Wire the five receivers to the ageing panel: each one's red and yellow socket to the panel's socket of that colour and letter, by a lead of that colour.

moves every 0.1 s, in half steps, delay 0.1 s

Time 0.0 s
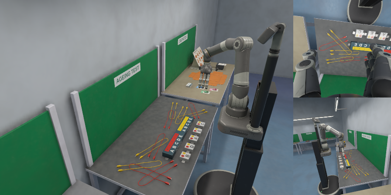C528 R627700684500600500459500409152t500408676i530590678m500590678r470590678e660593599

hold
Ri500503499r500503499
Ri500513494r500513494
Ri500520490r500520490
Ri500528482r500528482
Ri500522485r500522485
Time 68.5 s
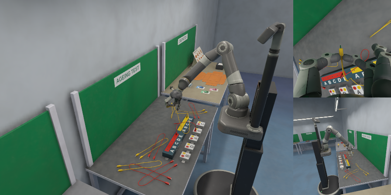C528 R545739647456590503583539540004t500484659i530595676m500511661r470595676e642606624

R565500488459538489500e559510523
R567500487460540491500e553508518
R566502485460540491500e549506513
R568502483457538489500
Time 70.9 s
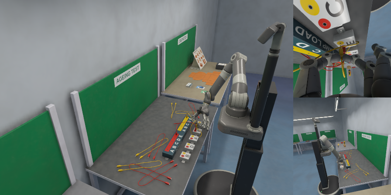C528 R603776626456575452563488423004t500484659i530595676m500511661r470595676e680637651

R502506499m500485491
R502506499
R500506500
R500506500
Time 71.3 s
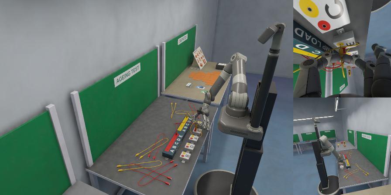C528 R604778626455575452563488423004t500484659i530595676m500511661r470595676e680638652

R500506500
R500506500
R499504498
R499502498502500499500
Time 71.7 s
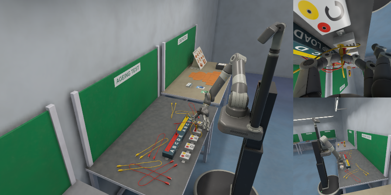C528 R604779626455575452563488423004t500484659i530595676m500511661r470595676e680639653

hold
hold
R501504502t500512492m500482489r500501500
R499506502499500498500t500515490m500477485
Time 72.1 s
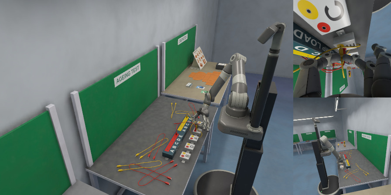C528 R604779626456576452563489423004t500484659i530595676m500511661r470595676e680639653

R498504501507498488500
R498502499517496479500t500516490m500476484r500499500
R494500495521496473500
R497500497523496472500
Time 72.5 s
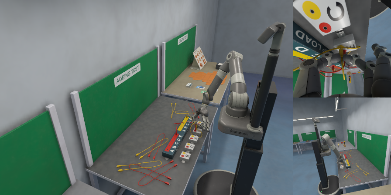C528 R603780626467585459563488424004t500484658i530595676m500512661r470595676e666630650

R498500499521496473500
R498500499520496476500e391454454
R496504499514498483500
R498508499
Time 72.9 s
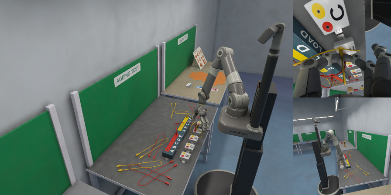C528 R603780626482594471563488423004t500485658i530595676m500512661r470594676e645621641

R502512501
R502516501
R498518501
R498520499e482514509
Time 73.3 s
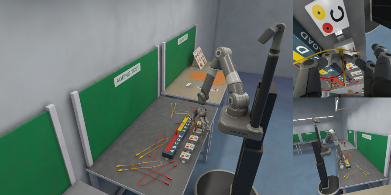C528 R603782626483594472563488423004t500485658i530595676m500512661r470594676e643622642

R499518498
R499520498
R499520498
hold
hold
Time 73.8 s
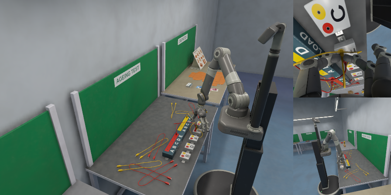C528 R603782626483595472563489423005t500485657i530595676m500513660r470594676e641622642

R501512498
R501506498t500514492
R499502498t500510494i500507497m500481489r500508496e491500498
R499500498t500501498i500520489m500495496r500517491e491498496
R499498498t500494500i500522486m500506499r500527483e498498499
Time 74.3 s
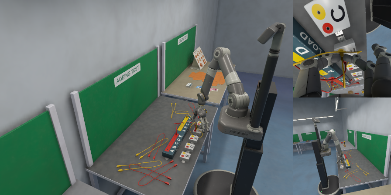C528 R603782626483595472563488423005t500485658i530598675m500512660r470598675e640621641

R499494498t500493501i500520486m500508500e503496497
R503480503t500493501i500514489m500509501r500514489e507484488
R505464509t500496501m500505501r500507494e511470474
R501442516t500499500m500501500e514454456
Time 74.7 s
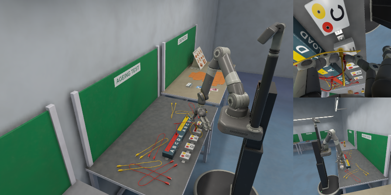C528 R604779627483594472563488423018t500479658i530622659m500519660r470622659e642617638

R493424527e516444441
R484408540e514444432
R476404546e508450433
R482434530e504470455
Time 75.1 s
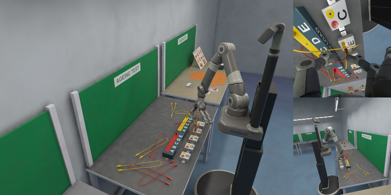C528 R601761634483595472563489423019t500478658i530624657m500520660r470625657e645605623

R493468510e504486478
R497478505500498500500
R496472509503498503500
R490474524513496509500
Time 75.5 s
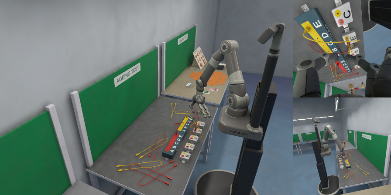C528 R599752637483595472564489424019t500478658i530624657m500520660r470625657e646602618

R484482544525494514500
R473492572537488519500
R464500593547482520500
R460502607554480514500
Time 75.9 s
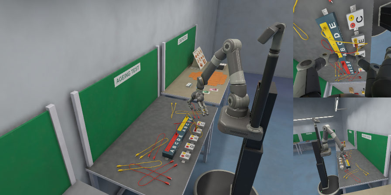C528 R594749649474596492569513429018t500478658i530624657m500520660r470625657e649600616

R457502612557478509500
R457502604550478500500
R463502594544480494500
R464500583539482491500
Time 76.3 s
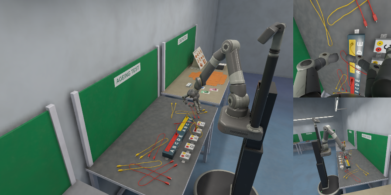C528 R585750673469592522578538451018t500478658i530624657m500520660r470625657e642603619

R469502567532486489500
R477502557525490486500
R478500554523492487500
R478500554523492487500
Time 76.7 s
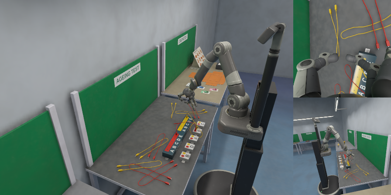C528 R579750688473588538586540469018t500478658i530624657m500520660r470625657e627606617

R478502554522492483500
R476504555521492479500
R474504555521492479500
R475502557521494479500
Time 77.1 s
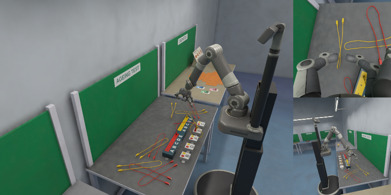C528 R574750700480584550592533481018t500478658i530624657m500520660r470625657e609612613

R476510561521496477500
R471518565519496474500
R467524568518496470500
R469526567518496470500
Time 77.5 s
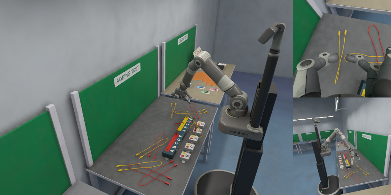C528 R569753714492579561598518488018t500478658i530624657m500520660r470625657e587629606

R473534560518498474500e399628460
R476540553516502477500e413638467
R474544553514502475500e430644474
R475550551512502476500e447648484
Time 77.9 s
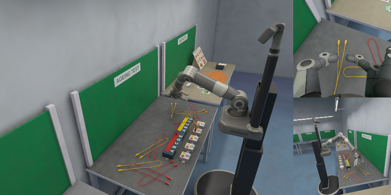C528 R563760727507572569600500490018t500478658i530624657m500520660r470625657e569656600

R479562543511504480500e464646492
R482574538510504485500
R486576531509504487500
R492576517
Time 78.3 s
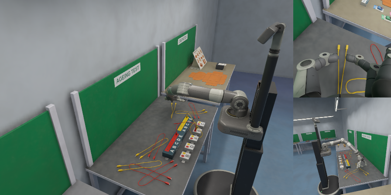C528 R559774737518566573598487487018t500478658i530624657m500520660r470625657e565686601

R495562506503500497500
R501538502
R502520499
R500508500
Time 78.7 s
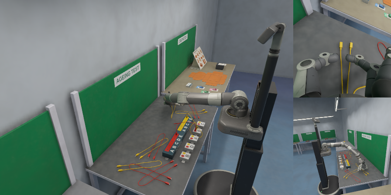C528 R558785738521564574598485486018t500478658i530624657m500520660r470625657e566696602

hold
hold
hold
R502500508
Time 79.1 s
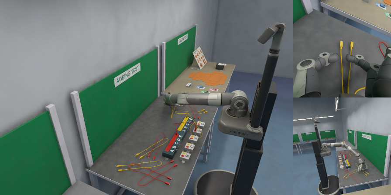C528 R558786738521564574598485486018t500478658i530624657m500520660r470625657e566696602

R504500515
R508504529
R509510539501502502500
R507516540
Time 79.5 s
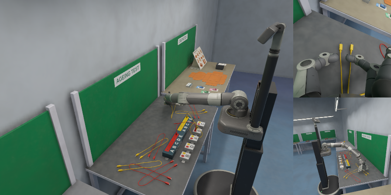C528 R560787744521564574598485485018t500478658i530624657m500520660r470625657e568699608

R506520534
R505522524
R504522513
R500516506
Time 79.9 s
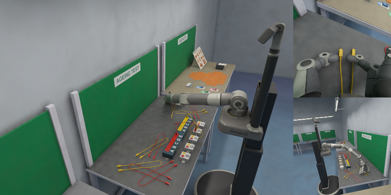C528 R561792750521564574598486485018t500478658i530624657m500520660r470625657e572704614

R501510502
R500504500
hold
Rt500505500m500496500
Rt500506500m500495500
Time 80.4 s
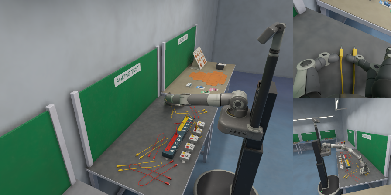C528 R561793750521564574598486485018t500478658i530624657m500520660r470625657e572705614

Rm500495500
Rt500504500m500495500
Rt500503500m500495500
R500500500t500503500m500495500
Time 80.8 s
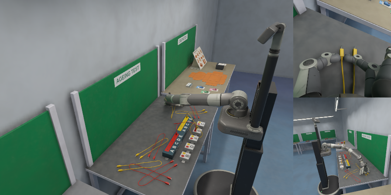C528 R561793750521564574598486485007t500484658i530624657m500514660r470625657e572705614

Rt500499499m500499499
Rt500502498i500498502m500495497r500497502
Ri500495504r500495504
Rt500504498i500494505m500494497r500495505
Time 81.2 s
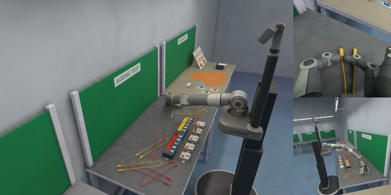C528 R561793750521564574598486485005t500484658i530624658m500512660r470623658e572705614

Ri500495504m500493497r500496503
R500498500t500505497i500494504m500492496r500494505
R500494500i500494504r500495504
R500488500t500506497i500495504m500491495r500494505
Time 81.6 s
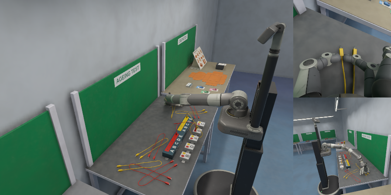C528 R561793750521564574598485485005t500484658i530616663m500512660r470618662e572705614

R500480500i500496503m500490495r500494504
R500472500
R502470499t500507496i500496502m500489494
R500480500t500508495i500497502m500488493r500497502
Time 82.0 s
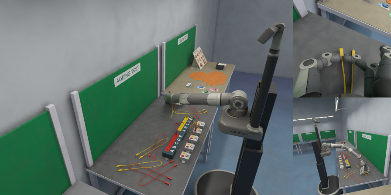C528 R561788750521564574598486485005t500484658i530612667m500512660r470611667e571700613

hold
R500500500t500509495i500498502m500486492r500496502
hold
R500498500t500510494i500496502m500485491r500497502
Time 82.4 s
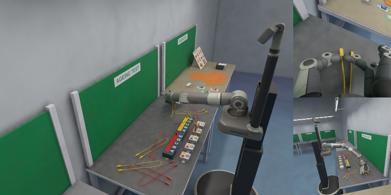C528 R561787750521564574598486485005t500484658i530609669m500512660r470608669e571700613

R500490500i500496502m500484491r500497502
R500478500t500511493i500495502m500484490r500495503
R497458497i500494503m500483490r500493504
R495438489497498497500i500493504r500493504
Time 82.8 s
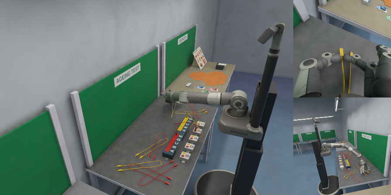C528 R561783750521564574598486485005t500484658i530604671m500512660r470604672e570696612

R484422473493492491500t500511494i500494503m500484491r500493503
R472412454488486487500i500495503r500495502
R459408429482480480500t500510494i500496502m500485491r500496502
R451412408478474473500
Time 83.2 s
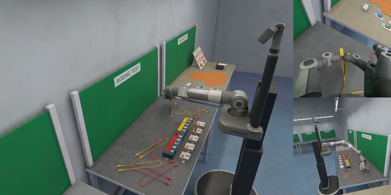C528 R556766742519567572597478494005t500484659i530597675m500512661r470596675e566676604

R449426394474468468500e500394448
R452442391471466465500e507406452
R459462395469466465500
R466482397469466465500
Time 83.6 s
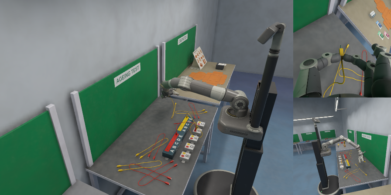C528 R546751719519575563587457524005t500484658i530595676m500512661r470595676e567655593

R475494399471466465500
R482498401471466465500
R493500404469466465500
R498500407469466465500
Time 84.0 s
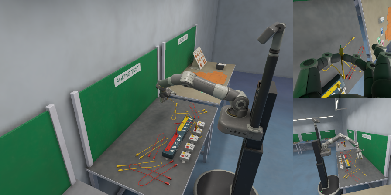C528 R541750697525582552563446555005t500484658i530595676m500512661r470595676e569646585

R508500410469466465500
R514500411469466465500
R526502416471466465500
R533502418471466465500
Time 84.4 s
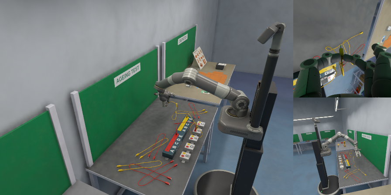C528 R544750677534584542531448579005t500484658i530595676m500512661r470595676e572640580

R541502419469466465500
R549502424469468465500
R558502427471468465500
R565504429471466465500
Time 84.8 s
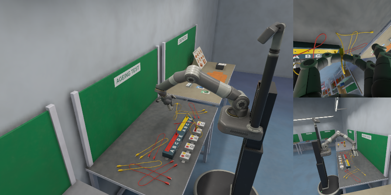C528 R553750660545582534497463593005t500484658i530595676m500512661r470595676e575634576

R570516432472468467500
R570530440475472470500
R558554456481476476500
R543570469484482482500
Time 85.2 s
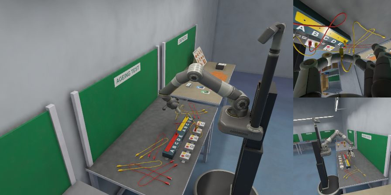C528 R569755646556577531468486594005t500484658i530595676m500512661r470595676e576632573

R526574482490492488500
R512568492496498495500
R504550499
R502530499
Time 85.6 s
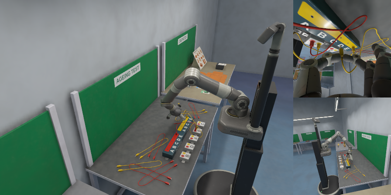C528 R574770643560574531461494592005t500484658i530595676m500512661r470595676e570642574

R500512500
hold
hold
hold
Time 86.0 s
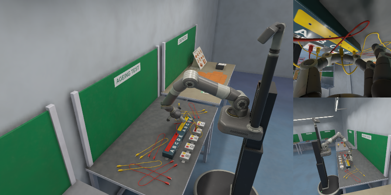C528 R574773643560574530461494592005t500484658i530595676m500512661r470595676e570643574

hold
R502504501505504503500
R502508501509510504500
R502508499507508502500
R498506499
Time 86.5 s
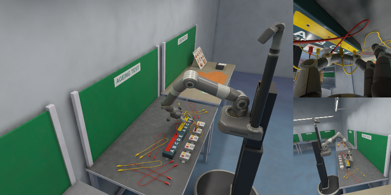C528 R574774643560574531465489593005t500484658i530595676m500512661r470595676e569644573

R500506500
R500506500
R500504500
R500504500
